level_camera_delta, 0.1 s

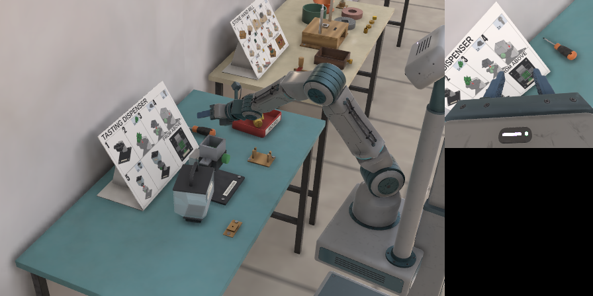R -51 1119 1800, -70 48 52, 71 44 55, 55. Base. Camera 2092, 0 57 82, 100 0 0

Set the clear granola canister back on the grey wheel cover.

R490473446480511502500 B500500500
